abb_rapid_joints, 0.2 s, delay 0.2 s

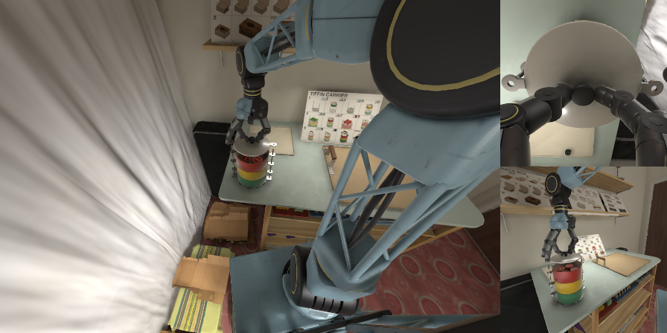R joints 19 3 30 110 -2 67 -62, 558 84 264, -1 0 -100, 29 96 0, 22, tips 0 -24 175, 30 95 176, 0 21 177, -30 97 176. Torso joints 472. Base. Camera 17 190 697, 66 -12 -74, -18 -98 0
MoveAbsJ [19.0,3.2,29.7,110.5,-1.6,67.3,-61.6], vmax, fine, tool0;
g_MoveTo 21.6;
Set_thumb [0.0,-24.2,175.4];
Set_index [30.3,95.3,175.5];
Set_middle [0.0,20.7,177.5];
Set_ring [-30.3,96.9,175.9];
Set_torso [471.8];
Set_base [0.0,0.0,0.0];

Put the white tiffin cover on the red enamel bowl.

MoveAbsJ [18.8,4.3,29.5,112.1,-2.1,64.9,-61.2], vmax, fine, tool0;
g_MoveTo 6.7;
Set_thumb [0.0,-11.9,170.5];
Set_index [30.3,95.4,175.5];
Set_middle [0.0,0.8,169.6];
Set_ring [-30.3,96.5,176.0];
Set_base [0.1,0.0,0.0];
